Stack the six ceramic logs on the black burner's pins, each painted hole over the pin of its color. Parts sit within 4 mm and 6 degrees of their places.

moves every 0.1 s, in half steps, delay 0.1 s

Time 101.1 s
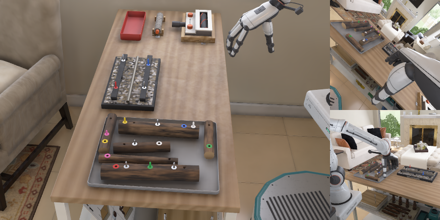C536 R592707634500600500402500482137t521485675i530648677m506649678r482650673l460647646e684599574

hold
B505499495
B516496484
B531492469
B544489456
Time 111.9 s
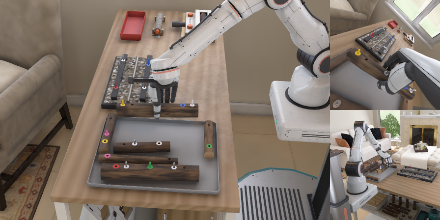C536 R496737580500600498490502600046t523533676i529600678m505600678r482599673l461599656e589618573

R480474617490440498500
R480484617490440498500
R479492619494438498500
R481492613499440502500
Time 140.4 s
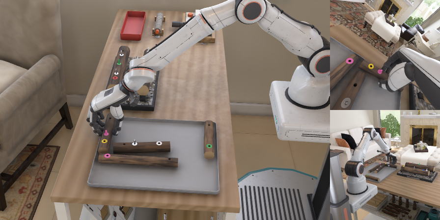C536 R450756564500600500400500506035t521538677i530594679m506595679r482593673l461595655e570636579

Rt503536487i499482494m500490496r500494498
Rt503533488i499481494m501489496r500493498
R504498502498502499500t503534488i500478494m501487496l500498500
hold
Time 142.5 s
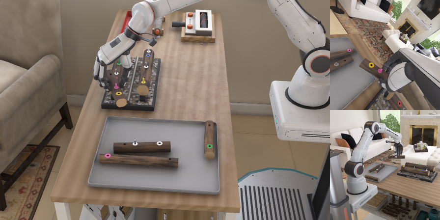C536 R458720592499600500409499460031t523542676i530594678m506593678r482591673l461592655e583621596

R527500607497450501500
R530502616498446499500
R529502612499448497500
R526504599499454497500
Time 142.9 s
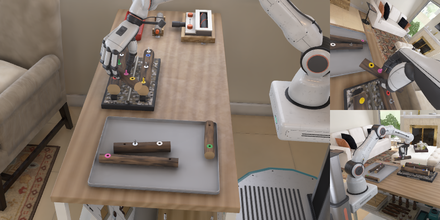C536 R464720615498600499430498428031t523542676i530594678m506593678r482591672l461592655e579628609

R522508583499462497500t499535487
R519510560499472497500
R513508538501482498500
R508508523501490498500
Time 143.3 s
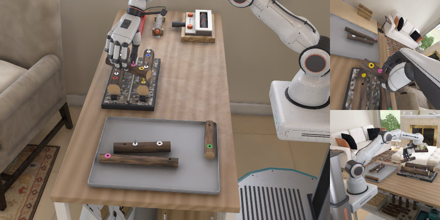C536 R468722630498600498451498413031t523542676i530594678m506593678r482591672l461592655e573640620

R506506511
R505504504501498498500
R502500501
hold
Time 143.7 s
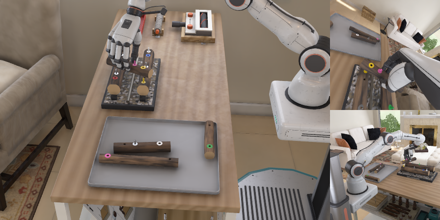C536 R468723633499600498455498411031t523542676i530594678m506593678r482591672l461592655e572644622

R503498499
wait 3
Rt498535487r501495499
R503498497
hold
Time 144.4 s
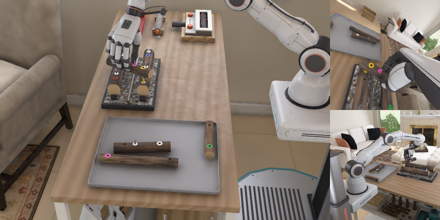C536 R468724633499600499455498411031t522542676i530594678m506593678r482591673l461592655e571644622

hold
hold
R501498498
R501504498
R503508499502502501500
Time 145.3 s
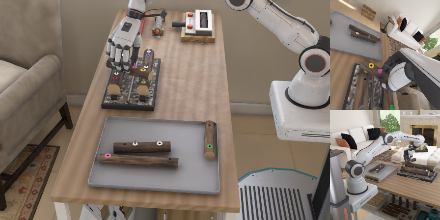C536 R468726632499600499454499411031t522542676i530594678m506594678r483592673l461592655e571644622

R503506499
R503506499
R502508501
R502508501
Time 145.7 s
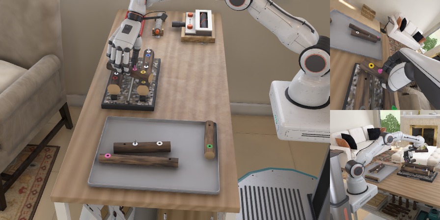C536 R468729632499600499454498411031t522542676i530594678m506594678r483592673l461592655e571644622

R503508499
R503506499
R503506499
R503506499
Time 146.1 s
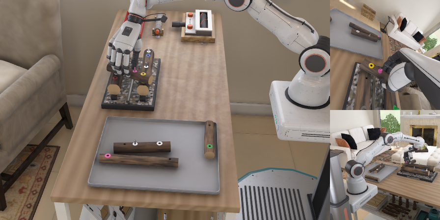C536 R468731632499600499454498411031t522542676i530594678m506594678r483592673l461592655e571644622

R503504499
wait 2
Rt499526492i499484496m500492497r500495498
Rt499509498i500495499m500497499r500498499
Rt500499500i500501500m500501500r500501500l500501500
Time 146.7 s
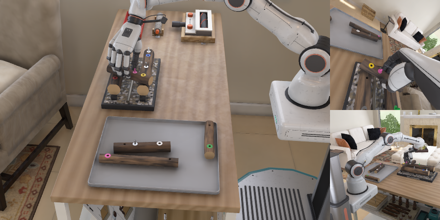C536 R468732632499600499454498411031t522541676i530594678m506594678r483592673l461592655e571645622

Rt500499500r500502500l500502500
Rt500499500i500502500m500502500r500502500l500503500
Rt500499500i500502500m500502500r500503500l500503500
Rt500494500i500506500m500505500r500507500l500507500
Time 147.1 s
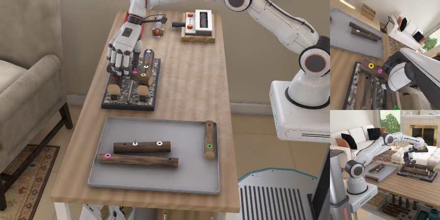C536 R468732632499600499454498411036t522539677i530596678m506596678r482594673l461594655e571645622

Ri500505500r500506500l500508500
Rt500496500i500502500m500502500
R501494498i500499500
R503480499
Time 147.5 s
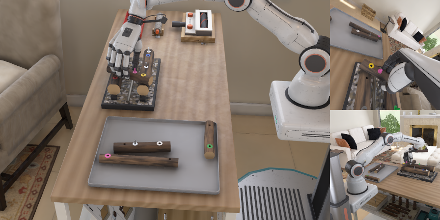C536 R468732632499600499454498411046t522533677i530600678m506600678r482600673l461602655e571645622

R506466496500502500500
R517456485503506499500
R529456473503512499500
R542462457503518499500t500501500
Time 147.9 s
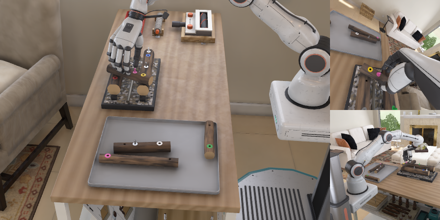C536 R470725630499600500451499413045t522533677i530599678m506600678r482601673l461603655e573640620

R556472448503524497500
R566482439504528495500
R571486432504530495500
R580492423504532495500
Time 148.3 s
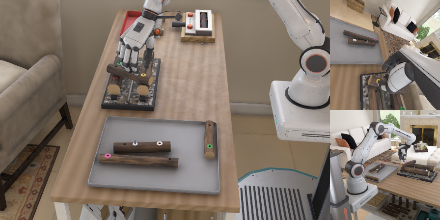C536 R483720618501600502435503424045t522534677i530599678m506600678r482601673l461603655e587621611

R585494420505534493500
R588498419505534493500
R585498420505534493500
R586498417503536493500
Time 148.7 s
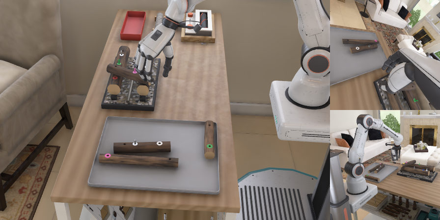C536 R500719601506600505417508444045t522534677i530599678m506600678r482601673l461603655e607607599

R582498422503534493500
R578498426501532492500
R571498434500530494500
R566500439500528494500
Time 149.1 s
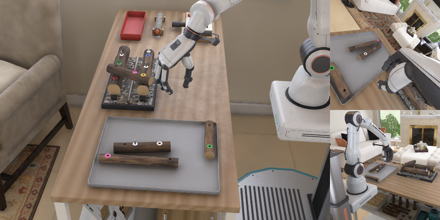C536 R518719584512599505406512467045t522534677i530599678m506600678r482601673l461603655e627600591

R563502442500526494500
R561510441501526492500
R561518443499526491500
R561532443499526493500
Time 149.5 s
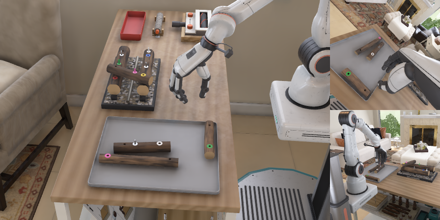C536 R532721571516599503402517487045t522534677i530599678m506600678r482601673l461603655e639599590

R559548446500526496500
R550564453500522496500
R536576465498516495500
R524576479497512497500
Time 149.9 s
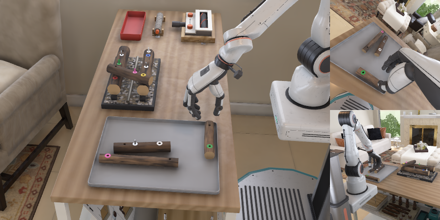C536 R543732560520598500402520504045t522534677i530599678m506600678r482601673l461603655e641599590

R515566491
R506546496498502499500
R502528501
R501512503
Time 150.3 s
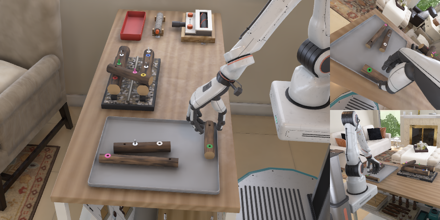C536 R546745557521598498403522508045t522534677i530599678m506600678r482601673l461603655e631600586

R501504503
hold
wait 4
R499500502
hold
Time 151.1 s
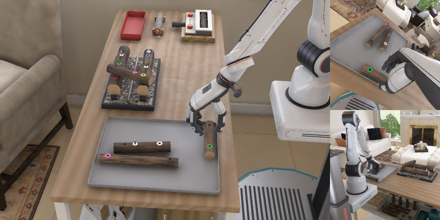C536 R545747557521598498403521508045t522534677i530599678m506600678r482601673l461603655e629600585

hold
R501498503
hold
R501500503
R502504501
R504508502
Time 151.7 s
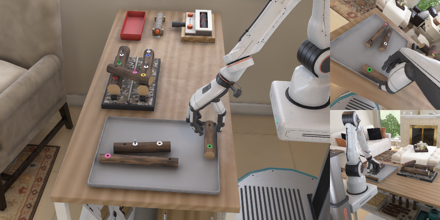C536 R545747558521598498403521508045t522534677i530599678m506600678r482601673l461603655e629600585

R504510502
R502510501
R501510503
R501508503502500501500
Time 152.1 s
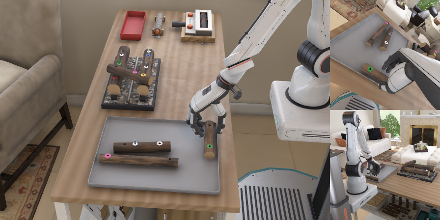C536 R546749558521598498403521508045t522534677i530599678m506600678r482601673l461603655e627600584

R502508501
R502510501
R501510503
R501510503
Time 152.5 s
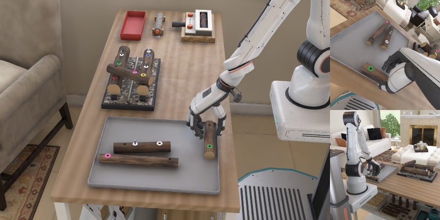C536 R546751558521598499403521508045t522534677i530599678m506600678r482601673l461603655e625601583

R502510501
R502510501
R502510501
R502510501
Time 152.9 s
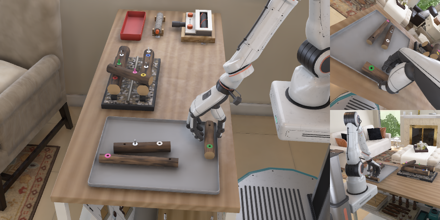C536 R546754558521598499403521508045t522534677i530599678m506600678r482601673l461603655e622601582

R501508503
R501508503
R501508503
hold
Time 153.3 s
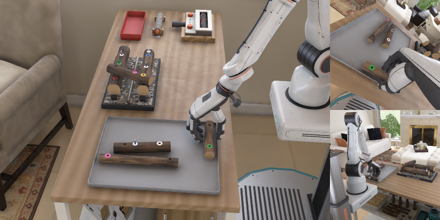C536 R546756558521598499403521508045t522534677i530599678m506600678r482601673l461603655e620602582

R500500500
hold
hold
hold
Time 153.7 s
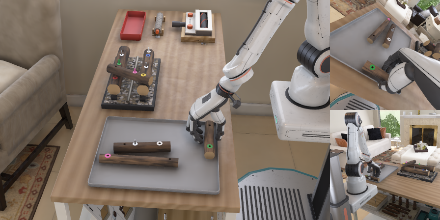C536 R546757558521598499403521508045t522534677i530599678m506600678r482601673l461603655e620602581

Rt500505500i500494500m500494500r500494500l500495500
Rt500511500i500488500m500488500r500489500l500489500
Rt500508499i499495499m500497499r500493500l500493500
Rt501519495i499491497m500497498r500496500l500496500
Rt503533488i499486494m500494496
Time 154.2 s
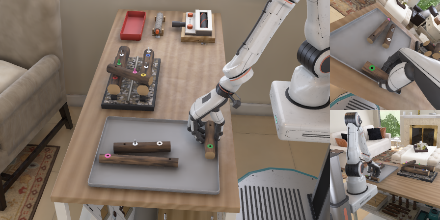C536 R546757558521598499403521508034t522539677i530594678m506594678r482592673l460594655e620602581

Rt503535487i499481494m500490496r500494498
Rt502534488i499478494m500488496r500493498l501499500
Ri499476493l501498500
Rm501488496r501494498
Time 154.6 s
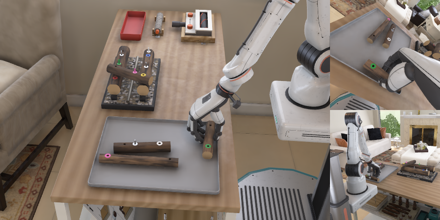C536 R546757558521598499403521508031t523543676i529595678m505594678r482591673l461593655e620602581

Ri500477493m501489496l500499500
hold
R501494503
R501484503
R499464502499502502500t500534487i499478493
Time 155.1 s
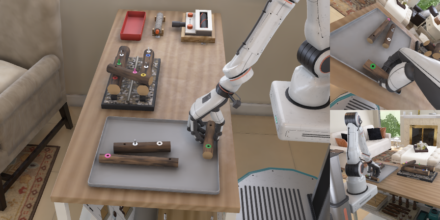C536 R546757558521598499403521508031t524542676i530594678m506594678r482590673l461592655e620602581

R499444502
R497420507500502500500
R493398512501504498500
R483386521501510498500
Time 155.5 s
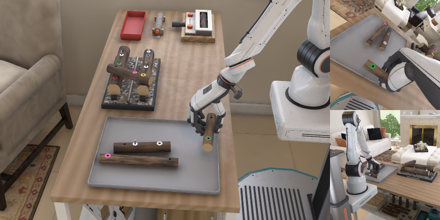C536 R545745559520598499402520509030t523543676i529595678m506594678r482590672l461592655e631600586

R473386534499514497500
R461396551499522497500t499534487
R448412567500530500500
R436434582502536501500
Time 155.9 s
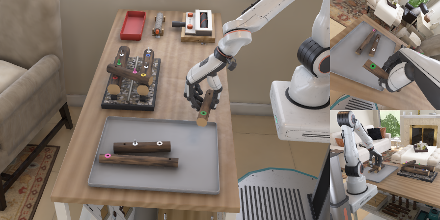C536 R540722565520598496404520520030t523543676i529595678m506594678r482590672l461592655e645599591

R429462592503540499500
R424480600503542499500
R423492602503544499500
R425498603502546501500t498534487
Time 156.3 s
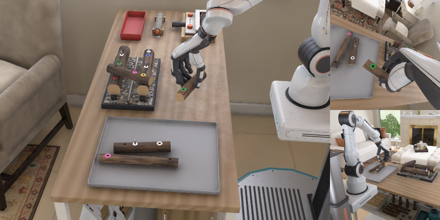C536 R526712584518598490414521546030t523543676i529595678m506594678r482590672l461592655e638599589

R426500601504546502500
R425500603504544502500
R425500603504544502500
R426500601504544502500
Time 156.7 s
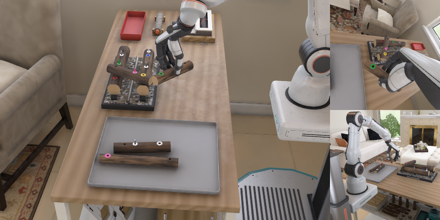C536 R509712605514598484434522572030t523542676i529594678m506594678r482591673l461592655e620602591

R426500601504544502500
R427500602504544502500
R427500604504546502500
R426504601504546502500
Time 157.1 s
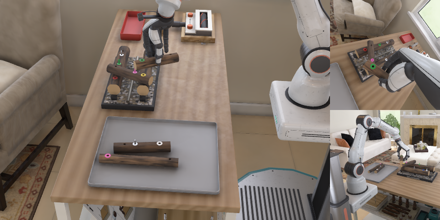C536 R493712626509598480462522590031t523542676i529594678m506594678r482591673l461592655e601609596

R426508599504544502500
R433516594504542502500t498534487i500478493
R439526585504538502500
R451536566504530502500
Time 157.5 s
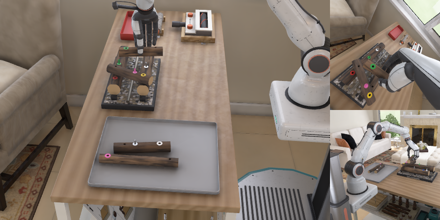C536 R477713647502598479493521597031t523542676i529594678m506594678r482591673l461592655e581624604

R467542547504520502500
R483538525501512503500
R494524510
R498512504
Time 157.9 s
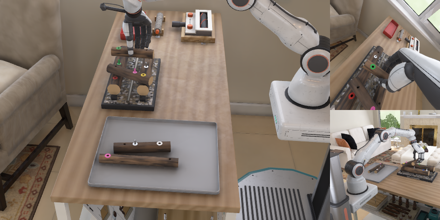C536 R469722658499598479510521597031t522542676i530594678m506594678r482591673l461592655e570639610

R502506501502500501500
hold
R503500499t497534487
hold
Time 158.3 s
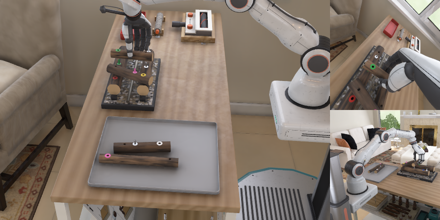C536 R468724659498598480510520597031t522542676i530594678m506594678r482591673l461592655e569640610

hold
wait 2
R503496499
hold
R503496497
